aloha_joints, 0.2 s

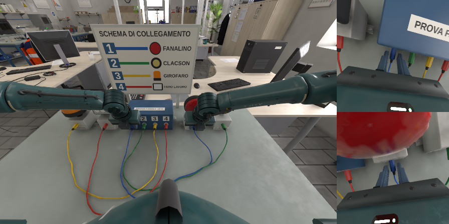R joints 107 34 -118 115 -110 65 -93, 477 -121 55, 40 -1 -91, 0 -100 1, 24. L joints 104 44 -114 115 72 -67 77, 477 173 55, 36 1 -93, 1 -100 -1, 24. Torso joints 362. Base. Head 0 40. Camera 114 0 449, 77 0 -64, 0 -100 0
[1.821, 0.764, -1.997, 2.013, 1.257, -1.172, 1.343, 0.21, 1.866, 0.587, -2.055, 2.004, -1.921, 1.134, -1.619, 0.21, 0.362, 0.000, 0.000, 0.000, 0.003, 0.699]

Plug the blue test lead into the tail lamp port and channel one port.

[1.826, 0.767, -1.995, 2.020, 1.260, -1.177, 1.345, 0.34, 1.871, 0.590, -2.053, 2.011, -1.918, 1.138, -1.618, 0.34, 0.362, 0.000, 0.000, 0.000, 0.003, 0.699]
